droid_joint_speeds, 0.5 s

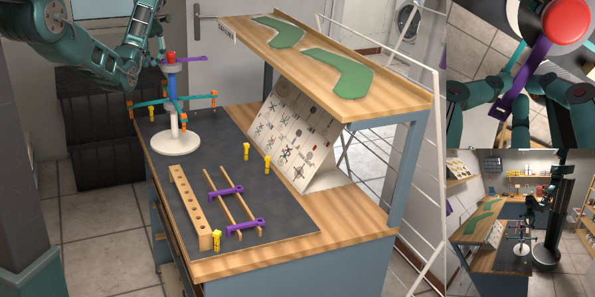R joints -8 45 91 26 -98 154, 608 127 332, 4 5 -100, -68 -73 -7, 13, tips 0 -18 153, 11 7 152, -12 7 152. Torso joints 837. Base. Camera -533 -722 834, 77 39 -51, 46 -89 1

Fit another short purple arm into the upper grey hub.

[0.00, -0.02, 0.01, 0.00, 0.01, -0.01, 0.91, 0.000, -0.018, 0.006, 0.006, 0.008, 0.004, -0.004, 0.008, 0.001, 0.000, 0.000, 0.000, 0.000]
